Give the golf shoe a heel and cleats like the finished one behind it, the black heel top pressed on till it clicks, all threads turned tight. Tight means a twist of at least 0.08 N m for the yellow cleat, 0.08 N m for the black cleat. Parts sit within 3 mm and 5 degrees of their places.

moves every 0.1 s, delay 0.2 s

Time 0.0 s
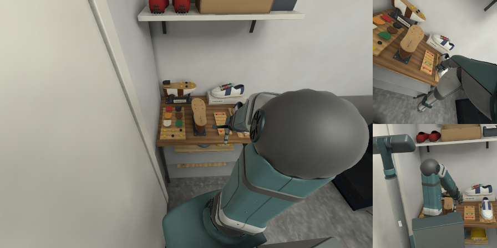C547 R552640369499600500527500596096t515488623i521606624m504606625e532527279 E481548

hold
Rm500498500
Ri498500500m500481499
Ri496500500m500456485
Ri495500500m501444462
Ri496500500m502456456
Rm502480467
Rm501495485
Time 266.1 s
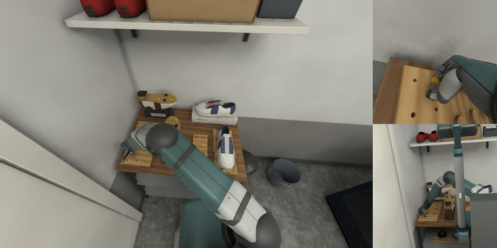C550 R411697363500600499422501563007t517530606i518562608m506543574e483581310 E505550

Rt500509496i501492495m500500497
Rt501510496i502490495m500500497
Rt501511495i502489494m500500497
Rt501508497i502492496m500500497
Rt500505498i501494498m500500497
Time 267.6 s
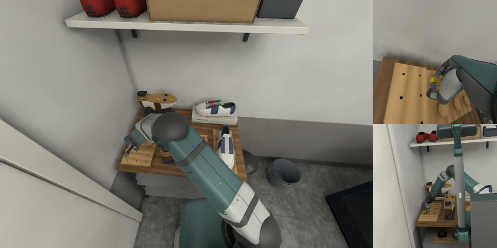C550 R424682366500600500427500568006t517532606i518561608m506544563e492565308 E505550

R544473512500507500500t501509496i502490495
R546474513499508499500t501510496i501489494
R546475513499508499500t501511495i501488493
R547477513500508499500
R548479513500508499500
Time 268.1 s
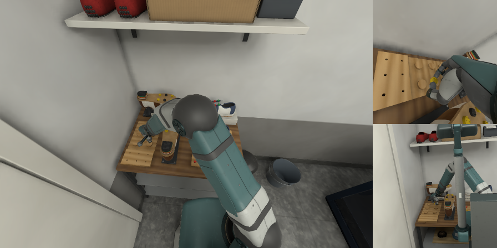C550 R447667372500600500437500578007t518532607i518561608m506545562e507550306 E505550

R548480513500509500500
R549482514500510500500
R550488514500510499500
R548494514500509499500
R536504510500507499500
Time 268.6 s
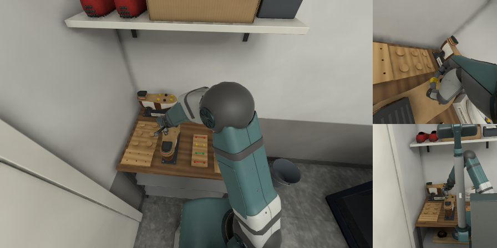C550 R473657378499600500451500587007t518532607i518561608m506545562e521542302 E505550

R522513506500504500500
R511511503500502500500t501509496i502490495
R505504502t500506497i501493496
R502500501500500499500t500504498i501494497
hold
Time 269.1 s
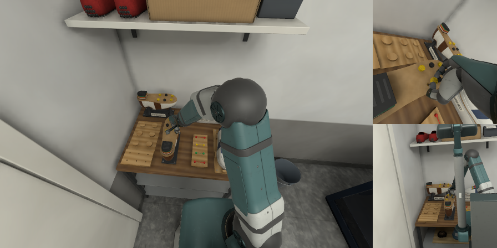C550 R483661381500600500457500591007t518531607i518561608m506545562e524542304 E505550

hold
hold
hold
R500505500
R500510500
R500512500
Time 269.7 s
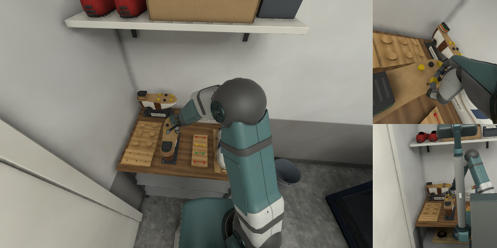C550 R483661381500600500457500590007t518531607i518561608m506545562e524542305 E505550

R500510500
R500506500
R500503500
R500502500
R500502500
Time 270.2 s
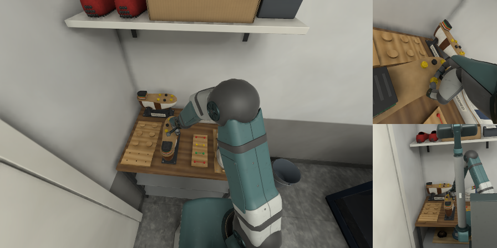C550 R483666381500600500457500590007t518531607i518561608m506545562e523544307 E505550

R500502500
R500502500
hold
Rt500506497i501493496
Rt500507497i502492495
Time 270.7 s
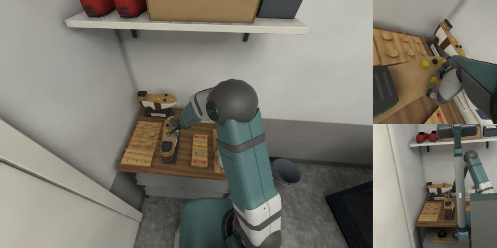C550 R483667382500600500457500590007t518531607i518561608m506545562e522545308 E505550

Rt500508497i502491495
Rt500509496i502490494
Rt500510496i502489494
Rt501509496i501492496m500500501
Rt501501499i501501499m500500502
Rt500497500i500505500
Rt497498500i503504500m500500503
Rt493499500i507502500
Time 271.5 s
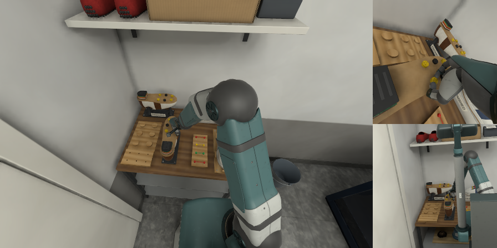C550 R483667381500600500457500590007t518532606i518562608m506545564e522545308 E505550

Rt489501500i510498500m500500502
Rt489502500i509496500m500500502
Rt494504500i504495500
Rt502508499i499492498
Rt507512497i495489496m500500501
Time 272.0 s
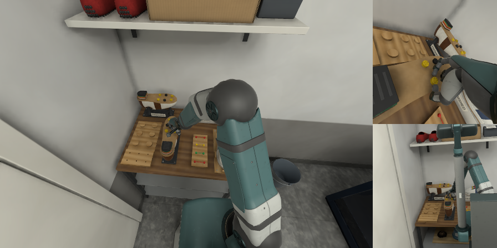C550 R483667381500600500457500590008t506531606i529563608m506545567e522545308 E505550

Rt509509497i494490496
hold
Rt509508497
Rt508509495i495492495m500500501
Rt509509495
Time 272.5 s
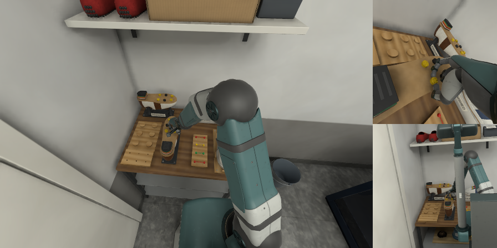C550 R483667382500600500457500590003t509534607i527558608m506545568e522545308 E505550

Rt509509495i495492495
Rt509510494
R499501499500500500500t508510494i496491495
Rt507510494
Rt504499499i497500499
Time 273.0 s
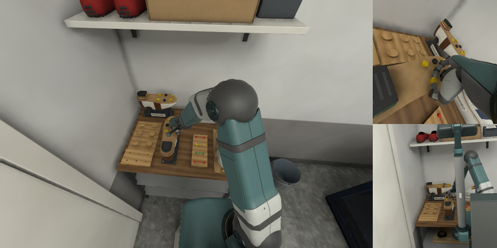C550 R483667381500600500457500590006t515532608i522561609m506545569e522545308 E505550

Rt503498499i499502499
Rt502497499i499505499
Rt500498499i500504499
Rt495499500i505502500
R501500501t490501500i510498500
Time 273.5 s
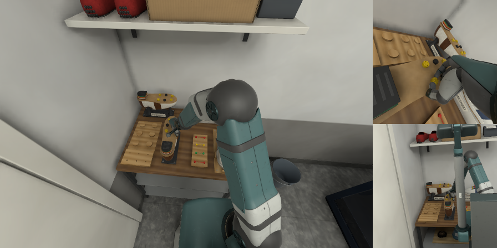C550 R483667381500600500457500590010t519530606i518564608m506545569e522545308 E505550

Rt487502500i512496500
Rt491504500i508495500
Rt498507499i501493499
Rt505510498i495490497
Rt507512497i493489496
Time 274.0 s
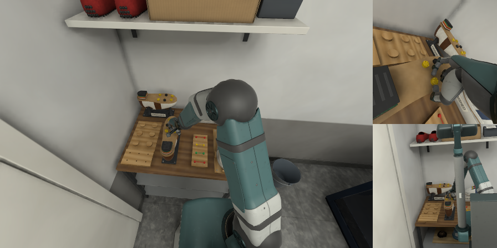C550 R483667381500600500457500590007t506532606i530562608m506545569e522545308 E505550

R500500500t508508498
Rt509508497
Rt509508496i495492495
Rt509508495
Rt509509494i495492494
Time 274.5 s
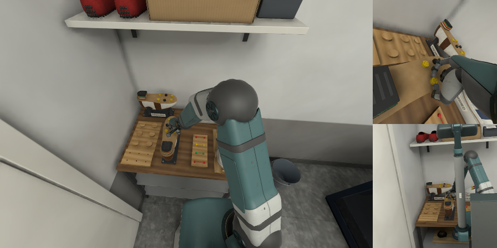C550 R483666381500600500457500590003t509534608i527558608m506545569e522545308 E505550

Ri495492494
Rt508510494
Rt507510494i497490495
Ri500490495
Rt502499499i499501499
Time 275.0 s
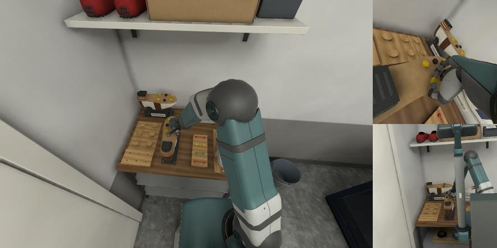C550 R483667381500600500457500590006t516532607i519562609m506545569e522545308 E505550

Rt501498499i499504499
Rt500497499
Rt497498500i503503500
Rt491500500i508500500
Rt488502500i512497500
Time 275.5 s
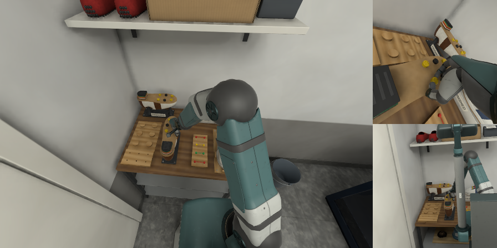C550 R483667381500600500457500590010t519530606i517565608m506545569e522545308 E505550

Rt489503500i510496500
Rt495505499i504494499
Rt502509499i497491498
Rt507512497i494489496
Rt508509498i494491496
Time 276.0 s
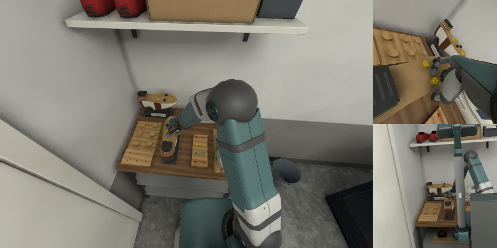C550 R483667381500600500457500590005t506533606i530561607m506545569e522545308 E505550

Rt509508497
hold
Rt509508496i495492495
Rt509508495i495492495
Rt509509495i495492495
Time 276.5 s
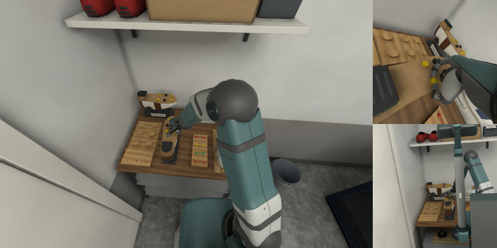C550 R483667381500600500457500590003t510534607i527559608m506545569e522545308 E505550

Rt508510494i495491494
Rt507510494
Rt506510494i498490494
Rt502499499i499500499
Rt502498499i500503499
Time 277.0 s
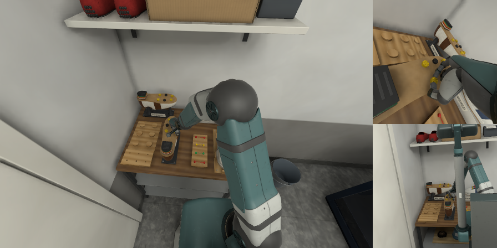C550 R483667381500600500457500590006t517532607i518562609m506545569e522545308 E505550

Rt501497499i499505499
Rt498498500i501504500
Rt493499500i506501500
Rt489501500i511498500
Rt488503500i511495500
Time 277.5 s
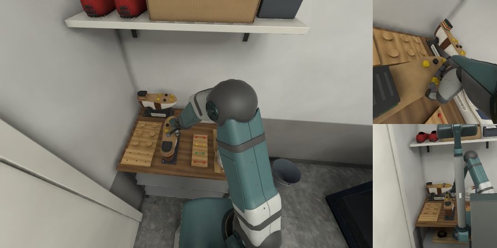C550 R483667381500600500457500590011t518529606i518566608m506545569e522545308 E505550

Rt492504500i506494500
Rt500507499i500492498
Rt506511497i495490496
Rt508512497i494489496
Rt508508498i495492497
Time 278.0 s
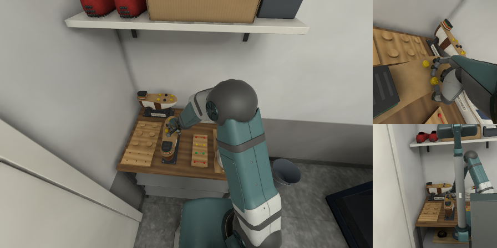C550 R483667381500600500457500590003t507534606i529558607m506545569e522545308 E505550

Rt508508497
Rt509507496i494493495
Rt509508495
R500502500t510509494i494493494
Ri495492494
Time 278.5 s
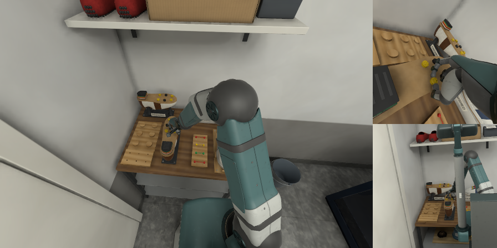C550 R483666381500600500457500590003t510533608i526558609m506545569e522545308 E505550

Rt508510494i495491495
Rt506510494
Rt505510494i499490495
Rt502499499i499501499
Rt501497499i499504499
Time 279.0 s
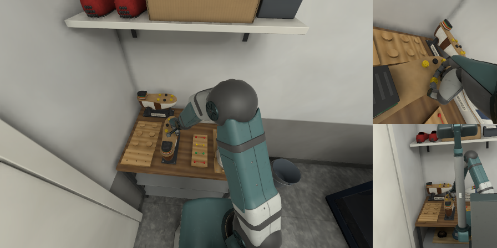C550 R483667381500600500457500590006t518532607i518562609m506545569e522545308 E505550

Rt500497499i500505499
Rt496498500i504503500
Rt490500500i509500500
Rt487502500i511496500
Rt490504500i509495500
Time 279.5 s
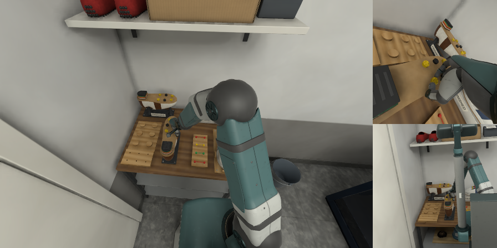C550 R483667381500600500457500590012t517529606i520566608m506545569e522545308 E505550

Rt497506499i503493499
Rt504510498i497490497
Rt507512497i493489496
Rt508508498
Rt508508497
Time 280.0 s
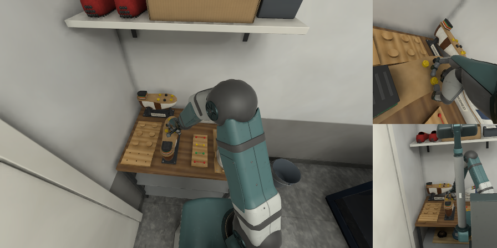C550 R483667381500600500457500590002t507535606i528558607m506545569e522545308 E505550

Rt509508496
Ri495492495
Rt509509495
Rt509509494i495492494
Rt508510494i496491494
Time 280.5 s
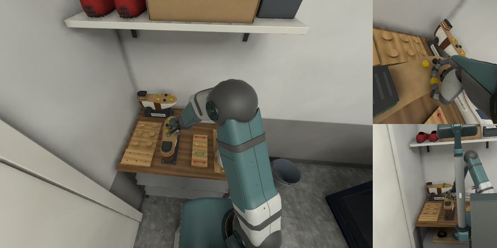C550 R483667381500600500457500590004t511533608i525560609m506545569e522545308 E505550

Rt507510494
Rt506510495i499490495
Rt502499499i499500499
Rt502498499i499503499
R499501500t501497499i499505499
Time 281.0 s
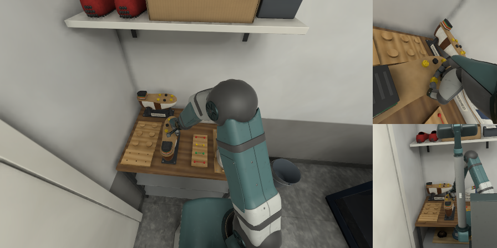C550 R483667381500600500457500590006t518532607i518561609m506545569e522545308 E505550

R500500500t498498500i502504500
Rt492499500i507501500
Rt488502500i511497500
Rt488503500i510495500
Rt494505500i505494500
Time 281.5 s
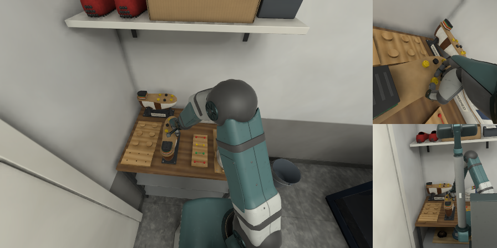C550 R483667381500600500457500590011t515529606i522566608m506545569e522545308 E505550

Rt501508499i499492498
Rt506511497i494489496
Rt509509498
Rt508508497i495492496
Rt509508496
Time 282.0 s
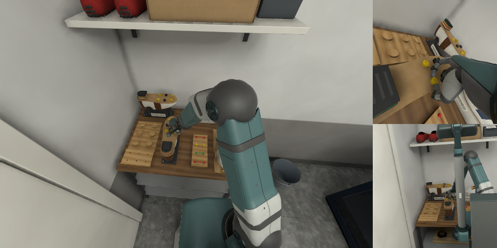C550 R483667381500600500457500590002t507535607i528558608m506545569e522545308 E505550

Ri494492495
Rt509508495
Rt509509495
Rt508510494i496491494
Rt507510494
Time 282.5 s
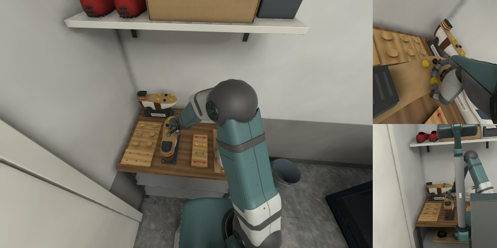C550 R483667381500600500457500590005t512533608i524560609m506545569e522545308 E505550

Rt506510494
Rt503499499i498500499
Rt502498499i498502499
Rt502497499i499505499
Rt499498499
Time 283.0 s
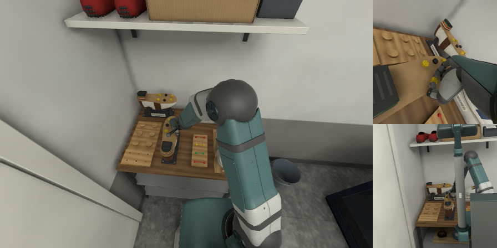C550 R483667381500600500457500590007t518532607i519562608m506545569e522545308 E505550

Rt495499500i505502500
Rt489501500i509498500
Rt488502500i512496500
Rt491504500i508495500
Rt498506500i501493499
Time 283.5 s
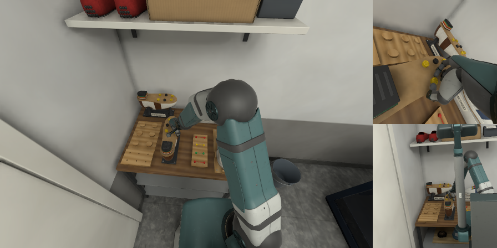C550 R483667381500600500457500590010t512530606i524565608m506545569e522545308 E505550

Rt504510498i495490497
Rt507512497i493489496
Rt508508497
R500501501t509508497
Rt509508496i496492495
